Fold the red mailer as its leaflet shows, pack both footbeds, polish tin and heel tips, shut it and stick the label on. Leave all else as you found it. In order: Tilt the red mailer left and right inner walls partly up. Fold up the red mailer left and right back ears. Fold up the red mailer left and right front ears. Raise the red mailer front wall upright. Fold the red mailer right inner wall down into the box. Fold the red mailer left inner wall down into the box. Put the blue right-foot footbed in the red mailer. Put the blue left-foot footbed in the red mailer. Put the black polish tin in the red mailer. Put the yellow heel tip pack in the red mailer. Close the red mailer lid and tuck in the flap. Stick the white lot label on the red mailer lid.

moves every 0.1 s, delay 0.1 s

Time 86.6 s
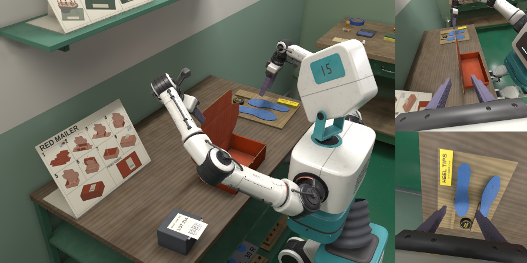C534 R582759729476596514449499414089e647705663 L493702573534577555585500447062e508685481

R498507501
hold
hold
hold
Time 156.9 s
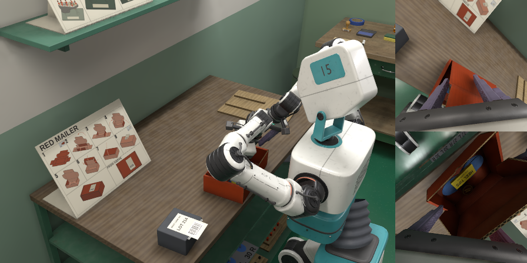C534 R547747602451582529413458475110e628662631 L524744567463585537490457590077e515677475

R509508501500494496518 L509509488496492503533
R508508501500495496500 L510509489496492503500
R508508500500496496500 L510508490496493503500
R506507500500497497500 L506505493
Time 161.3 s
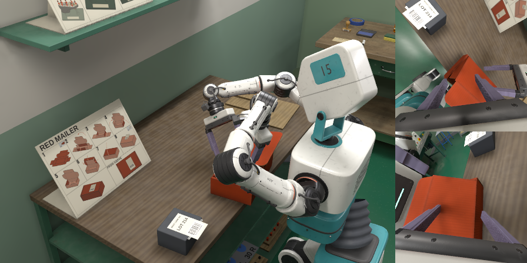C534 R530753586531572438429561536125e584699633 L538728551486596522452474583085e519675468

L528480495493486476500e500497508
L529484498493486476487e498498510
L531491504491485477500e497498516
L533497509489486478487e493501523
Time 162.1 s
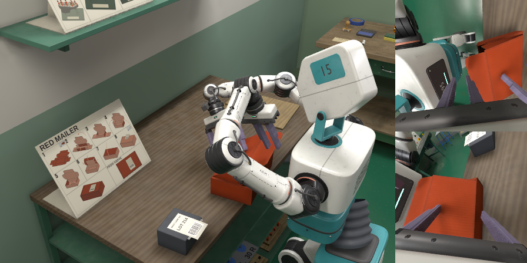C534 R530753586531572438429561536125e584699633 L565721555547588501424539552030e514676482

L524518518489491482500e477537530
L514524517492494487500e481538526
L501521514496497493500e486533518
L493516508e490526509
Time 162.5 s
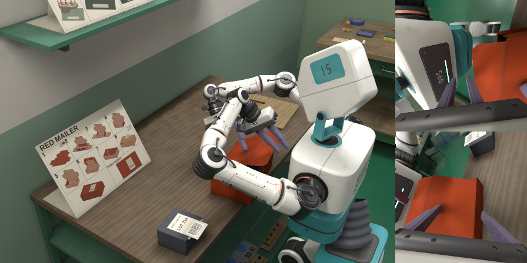C534 R530753586531572438429561536125e584699633 L574729562566575495431563535030e504692495

L495519503502500503500e493519503
L500526499504500507500e497509498
L500529500506500511500
L498530501507500514500
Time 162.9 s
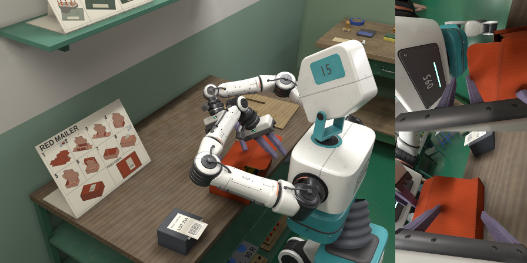C534 R530754586531572438429561536125e584699633 L573738563562579498427558537030e501700497

L493530503507500516500
L488529505507500516500
L483526508508500516500
L480522510509500517500e505487496
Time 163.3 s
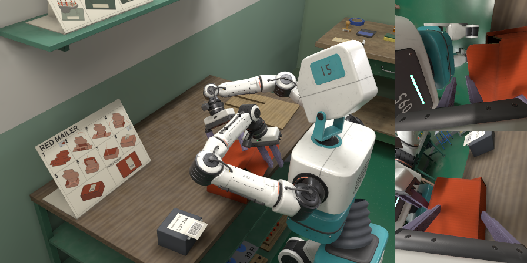C534 R530754587530573438429560536126e584699633 L570751564543590507417536542029e502698496

L477517511510500520500
L476513512510500522500
L479509510510500520500
L484505508509500516500
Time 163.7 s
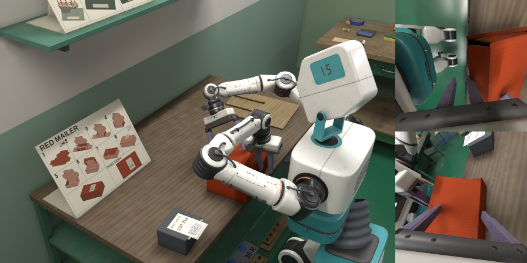C534 R530753587530573438429560536125e585699633 L561758569516597521411505545029e505692495

L491502505505500510500
L496499503
hold
L498498501
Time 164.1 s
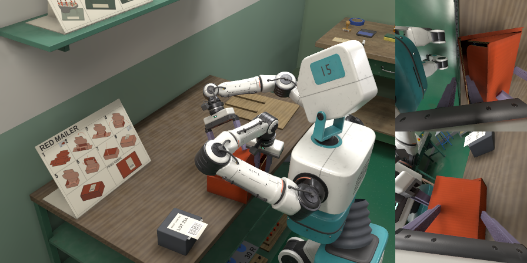C534 R530753587530572438429561536125e584699633 L558759570505596526411492545029e507688495

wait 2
R502504498502499503500
R503505498503499506500
R503506499504500507500 L498498502
R501507500504501508500 L496498502501500501500
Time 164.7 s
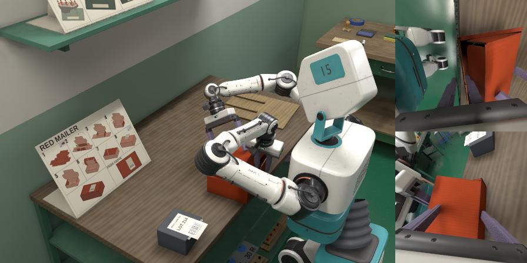C534 R530753586528574439427558536125e586698634 L558760570505596526411492545029e506688495

R499507502504502508500 L493497502501502501500
R496506504504503507500 L491498503500503500500
R495505506503503505500 L489498504500503500500
R493504506502504502500 L487498504501504501500
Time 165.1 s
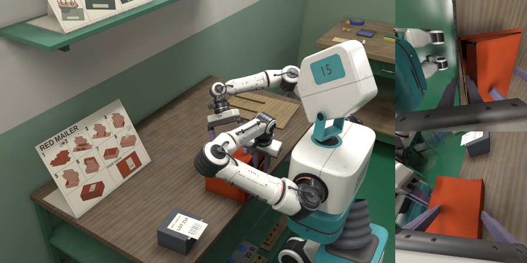C534 R530755587519579442423549542125e591694637 L556760571506596526412492548029e506690494

R493504506501504501500 L486497504501504501500
R493504506501504501500 L487498504500504500500
R495504505501503501500 L490498505500503500500e499500497
R497504503501502501500 L492498504501502501500e500498497
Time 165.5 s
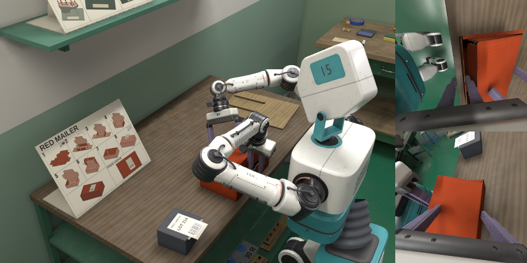C534 R526755590514580441425547547125e591694638 L552760572508596526416492553029e504693493

R498504501
hold
hold
hold
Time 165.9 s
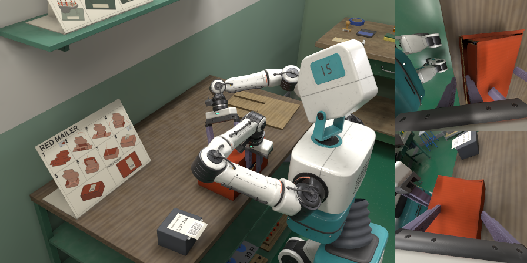C534 R525755591513580441426547548125e591694638 L550760572508596526417492555029e504692492

R501505499503500503500 L499497501
R502507498504500506500 L501497500
R504509497506500509500 L502497499
R504511497508500511500 L503496497501500500500
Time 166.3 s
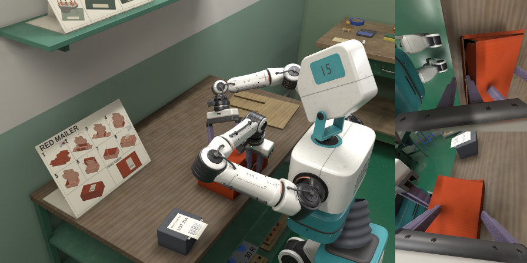C534 R525756591509582444424542550125e593693639 L551760572508596526417492555029e504692492

R504512497509499512500 L502492490500504498500
R504512497508499512500 L500487480501509497500
R503511498508500512500 L492483469504515497500
R502509499507500510500 L484482462507520497500
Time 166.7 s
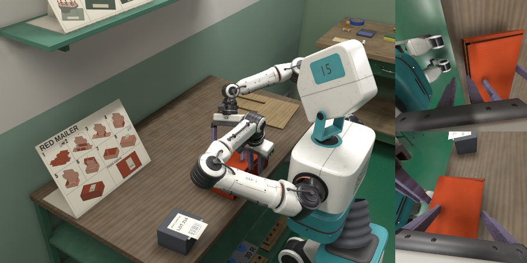C534 R527760590495588453418523553125e600687642 L551756566513596526422494563030e503694487

R501507499505500507500 L475483461511521498500
R500506500503500505500 L470485463514521500500e515532429
L467486464515521501500
R500502501 L467486465515520501500
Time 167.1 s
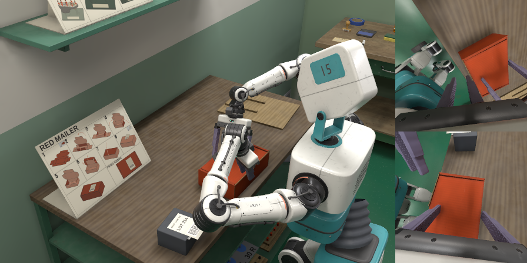C534 R527762589485590459417511554125e605684643 L540749549524590537445481581030e505707458

R500494505502500500500 L468489463515518502500
R500483511505500499460 L471493461516516505500
R501470521509499498460 L475498458517513508500
R504465529513499497460 L479503455518509510500
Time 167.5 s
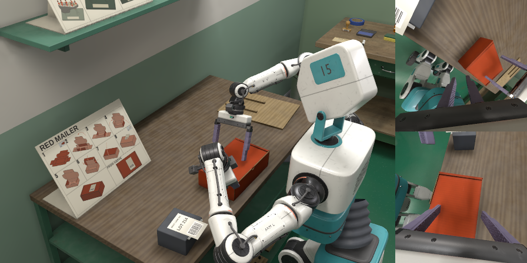C534 R527757593487592463417510555125e606682642 L527744533531580551468458585030e519719434

R508469534515499496500 L481506454518507510500
R510477534515499496460 L482508454518506511500e561520470
R507486526512499497460e503486488 L481508455518506511500e554521479
R504492517508500498460e501490491 L482507454518506511500
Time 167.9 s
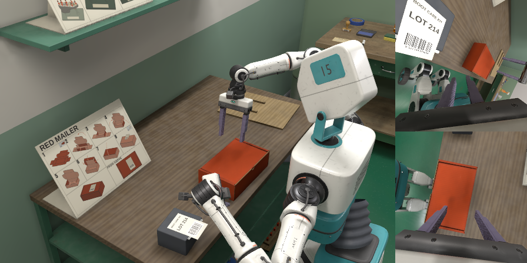C534 R531745607492598483416503555085e609674636 L518747513526567569484432572030e545728416

R502496508504500499460 L482508454518506511500
R501499502501500499460 L482508455517506511500
R500500500500500500478 L484507459515506510500e513516500
R500501500500500500500 L486506465513505509500e504521503
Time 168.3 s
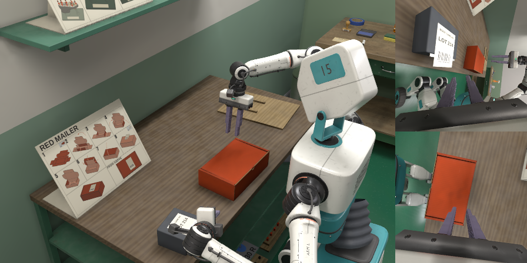C534 R532743610494599488416501555027e609671634 L510750493523550583501414551030e562736412

R500500500 L490505476510503506500e499519504
L494503485506502504500e497511503
Le497505502
L499500499
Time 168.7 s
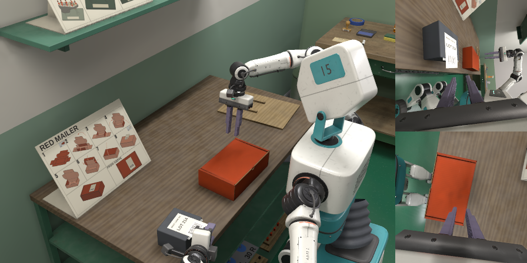C534 R532743610494599488416501555027e609672634 L506752484523540589510408539030e563743413

L500500500
hold
L500501500
L498505500503500499500e498510503
L497511501507501498500e498517505
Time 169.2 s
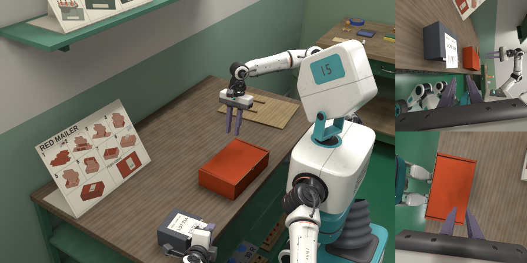C534 R532743610494599488416501555027e609672634 L506752484523541588511409539030e563743413

L495517501511501497500e497525508
L492521502513500496500e495529511
L487517505510500497500e489525512
L483511508505500499500e483516511
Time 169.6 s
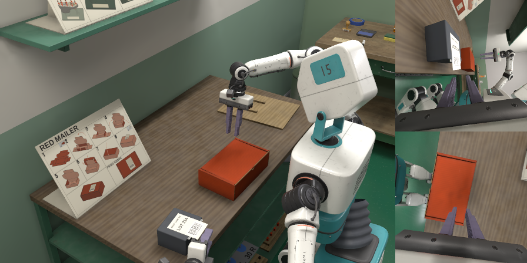C534 R532744610494599488416501555027e609672634 L504759484526526593506403525030e561753417

L484505508502500500500e484507507
L488502506e488502504
L493500503e494501502
hold
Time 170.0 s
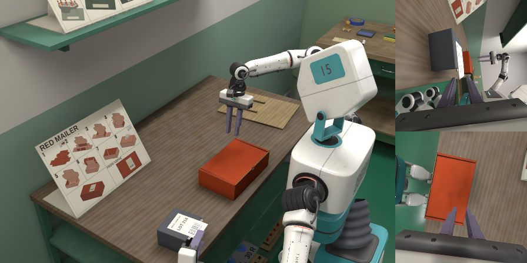C534 R532744610494599488416501555027e609672634 L498762487527520594505402519030e554758420

hold
L500500500499500500470
hold
L500500500500500500500
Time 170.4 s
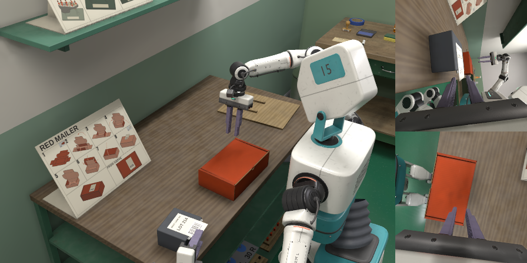C534 R532743610494599488416501555027e609672634 L497762488526521594505402520030e554758421

hold
hold
L500501500
hold
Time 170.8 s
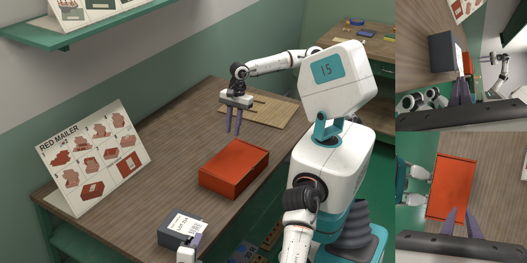C534 R532743610494599488416501555027e609672634 L497761488526520594506402520000e554758421

L500500500
L500499500
hold
hold
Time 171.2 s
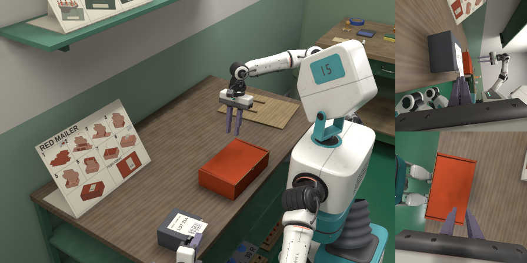C534 R532744610494599488416501555027e609672634 L497761488527521594505402520000e554757420

hold
L500499500
L500496500
L501493499
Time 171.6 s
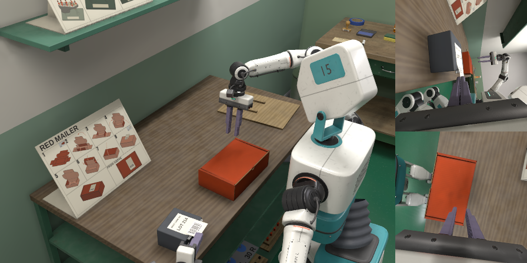C534 R532744610494599488416501555027e609672634 L497760488527521594505402520000e554757420

L502487499
L504480498
L505474498
L505472498
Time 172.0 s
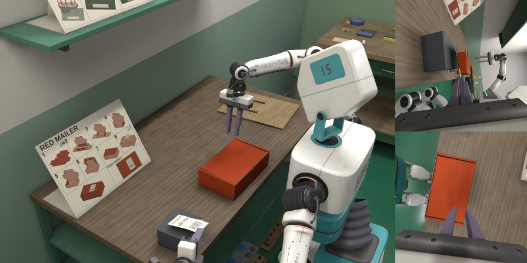C534 R532743610494599488416501555027e609672634 L498754487526521594505402520000e554756420

L504477498
L502483498
L501491499
hold
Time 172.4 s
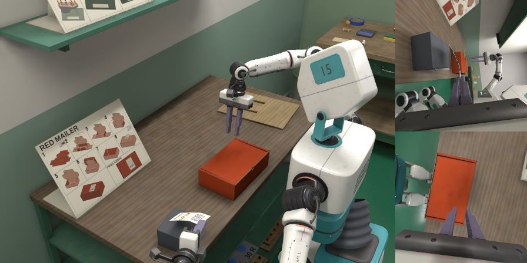C534 R532744610494599488416501555027e609672634 L500745486526521594505402520000e553754419

hold
hold
L503500507
L506500515500501500500
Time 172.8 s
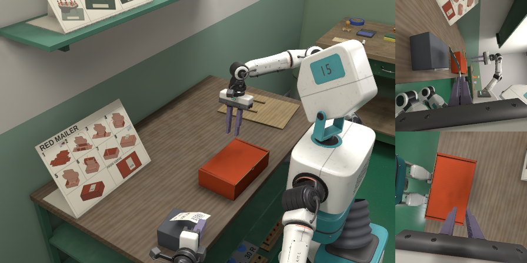C534 R532744610494599488416501555027e609672634 L500744487526521594505402520000e553754419

L512500527500502500500
L516500538500502500500
L519500544500502500500e502506502
L519500546501503500500
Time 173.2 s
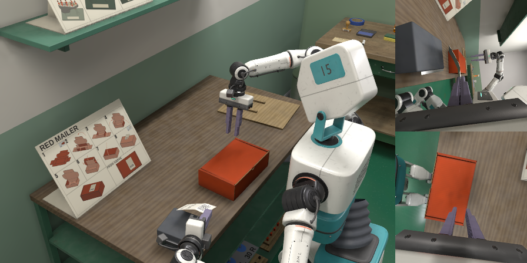C534 R532744610494599488416501555027e609672634 L506744500529521593506402520000e555755419

L519499546501503500500
L520499547500502500500
L520500547500502500500
L520500547500503500500e484492502
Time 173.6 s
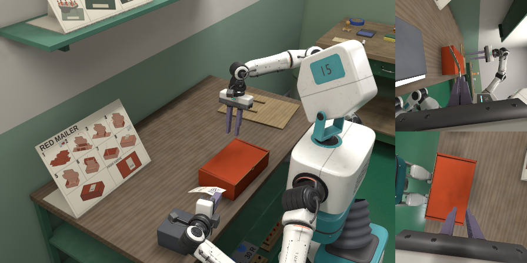C534 R532743610494599488416501555027e609672634 L515744520533521592507402520000e553755420

L520500547500503500500
L520499547500502500500
L519499547500502500500
L519499546501502500500e466458506
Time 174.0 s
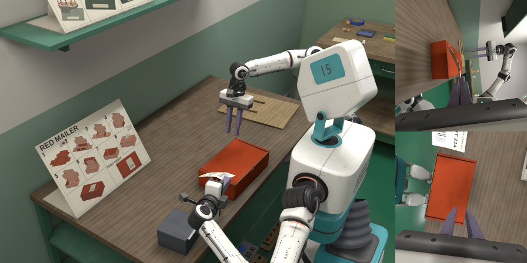C534 R532743610494599488416501555027e609671634 L524744541537521590507402520000e544749421

R497501497501500500500 L520501546501502501500e462443510
R495501494503501501500 L520503543
R495501494503501501500 L513504530499500500500
R497501496e497499497 L507503517e486486511
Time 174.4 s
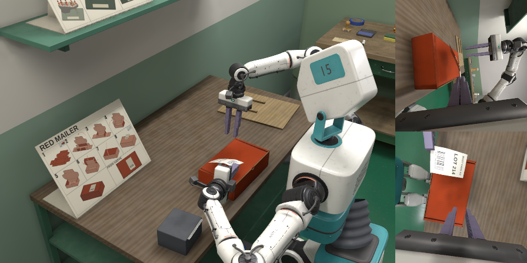C534 R530744608493599491417499555027e608671632 L533745559540521589508402519000e528727426

R497501497501500500500e497498496 L505502511e492499507
R498500497502501500500e497498495 L506502510501500500500
R498500497e498498495 L506502510
R498501497501500500500 L505501510
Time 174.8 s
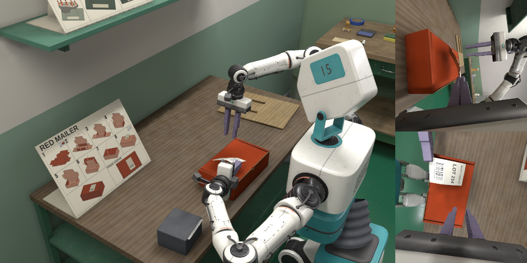C534 R529744607493600494417498556027e607670630 L535746564540521589508402519000e523723430

R497500497501500501500 L505501509
R497500497502501501500 L505502508
R498500497 L505502508
R497501496502501500500 L507503511
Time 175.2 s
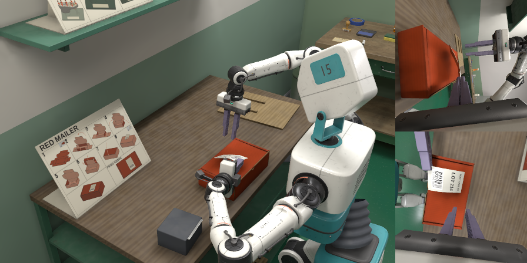C534 R528744606492600496418496556027e606669628 L537746568540521589508402519000e520722433

R493502492504501501500 L512508521e482503518
R490502488506502501500e495499491 L516514527e477507527
R491502488505502501500e490496483 L512518522e481512523
R493504492504501500500 L506519514e490514514
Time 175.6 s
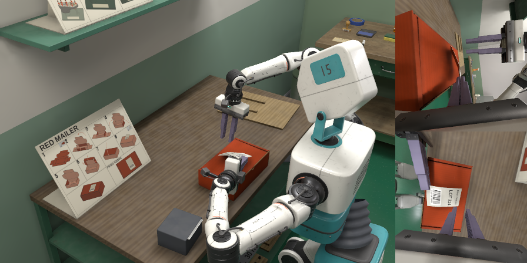C534 R525745602491600502419491558027e603669624 L543751577541521589508402519000e513723441

R496512495 L502515506e496514507
R499521499 L500510503
R501526501
R500526500 L500502500
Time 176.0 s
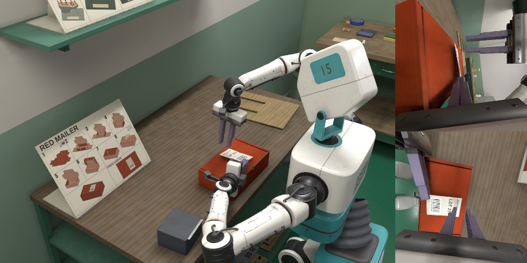C534 R524751600491599505419490558027e600668620 L543756579540521589508402519000e510729445

R500522500
R500516500
R500511500
R500508500
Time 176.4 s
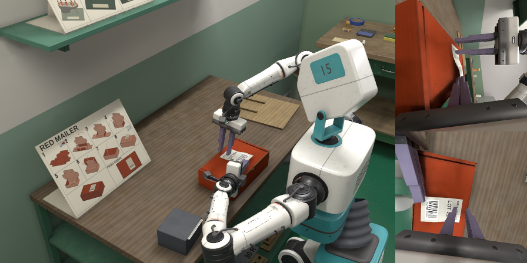C534 R524760600491599505419490558027e598670622 L543756579540521589508402519000e510729445

hold
R500506500 L500499500500500500516
L500498500
L500497500
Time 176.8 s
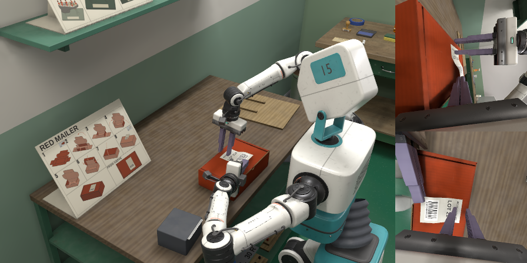C534 R524760600491599505419490558027e597671622 L543756579540521589509402519000e509729446

hold
L499498497500501500500
L500497488500504500500
L499493477500508500504e513504483
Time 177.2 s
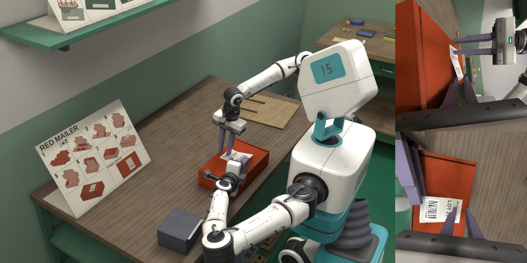C534 R524760600491599504419490558028e597671622 L544755579541521589509402519016e510729445

L490487466500512500500e518505477
R501504500 L482481459499514500511e518504480
R505498498499500500500 L475475460499513500500e512500487
R511491493499500499500 L470472466499512500514e503500497
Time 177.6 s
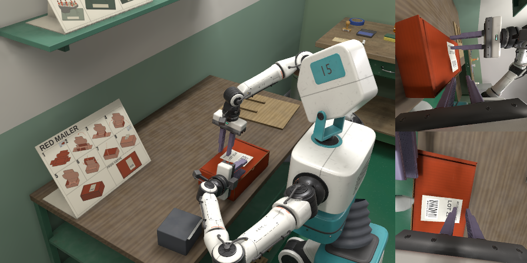C534 R524760600491599505419490558027e597671622 L538749563556522580512402518031e516730437

R521487486498500497500 L468470472499510501500e497503504
R529489479498500496500 L470471476499509501505e492507510
R533499477498500497500 L478479483499507500500e492509510
R530508479 L486487490499504500500e494508508
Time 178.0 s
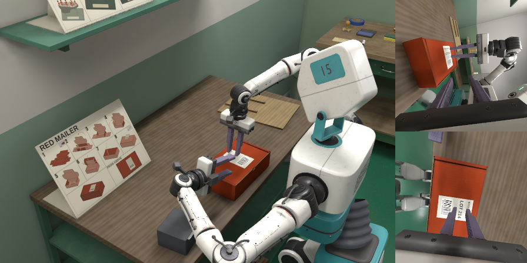C534 R534756593495600502419495558027e602667621 L525737551566524571516403517050e516731437

R517512488499500499500 L493494496e497504504
R505512496499500498500
R500511500497500496500
R500508500497500496500
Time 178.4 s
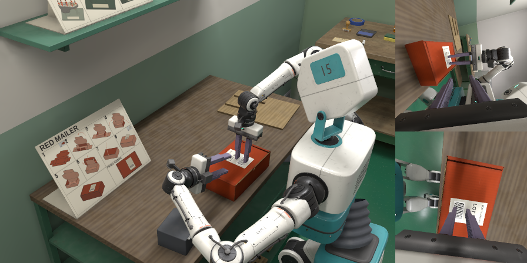C534 R540761588497600500419497558027e604665621 L523735550567524570517403518050e515733439

R500506500
R500507500500500500500
R500507500502500504500
R500507500503500505500
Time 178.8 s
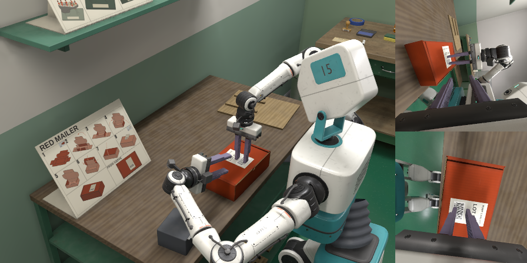C534 R540761588498600500419498559027e603667622 L523734550567524570517403518050e514733439

R500506500502500503500
R501504501
R503496504499499500500
R506486509498497499511
